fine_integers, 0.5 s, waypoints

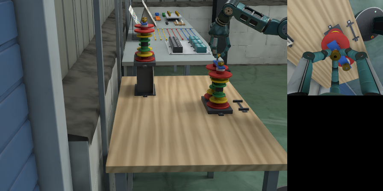R 554 -78 263, 0 0 -100, -74 67 0, 24, tips 0 -20 152, 18 11 152, -17 10 152. Base. Camera 385 1585 650, 30 -89 -35, -95 -31 -1
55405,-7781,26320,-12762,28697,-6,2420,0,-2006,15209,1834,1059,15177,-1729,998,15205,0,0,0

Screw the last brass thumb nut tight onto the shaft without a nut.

55317,-7749,25042,-12762,28691,-10,964,0,-1219,14901,874,482,14697,-748,409,14737,11,0,5
